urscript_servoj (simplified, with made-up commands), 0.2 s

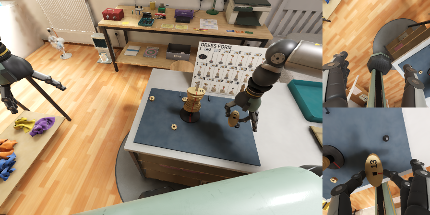R joints 110 76 -118 115 -83 6 -100, 381 -417 149, -6 5 -100, -68 -73 1, 38, tips 0 -33 145, 23 84 142, 0 22 147, -23 86 142. L joints 139 46 -134 101 -80 30 -112, 497 343 331, 1 1 -100, 40 -92 0, 126, tips 0 76 145, 23 -74 147, 0 -74 147, -23 -74 147. Torso joints 736. Base. Camera 99 -14 679, 60 -11 -79, -19 -98 0
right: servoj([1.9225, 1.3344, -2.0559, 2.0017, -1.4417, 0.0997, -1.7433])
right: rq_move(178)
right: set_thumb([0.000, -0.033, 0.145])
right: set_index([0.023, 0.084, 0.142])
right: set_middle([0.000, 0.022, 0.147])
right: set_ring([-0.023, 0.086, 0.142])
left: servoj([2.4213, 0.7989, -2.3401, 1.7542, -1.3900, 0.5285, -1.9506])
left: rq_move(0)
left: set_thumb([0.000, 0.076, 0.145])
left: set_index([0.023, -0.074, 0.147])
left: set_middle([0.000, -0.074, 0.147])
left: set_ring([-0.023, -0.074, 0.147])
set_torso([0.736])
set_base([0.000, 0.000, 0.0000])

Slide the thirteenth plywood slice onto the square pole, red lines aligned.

right: servoj([2.1314, 1.2573, -2.1997, 2.0081, -1.4305, 0.1980, -1.4713])
right: rq_move(209)
right: set_thumb([0.000, -0.027, 0.144])
right: set_index([0.023, 0.079, 0.145])
right: set_middle([0.000, 0.012, 0.144])
right: set_ring([-0.023, 0.084, 0.143])
left: servoj([2.4233, 0.7993, -2.3401, 1.7537, -1.3913, 0.5300, -1.9519])
set_torso([0.735])
set_base([0.000, 0.000, 0.0001])
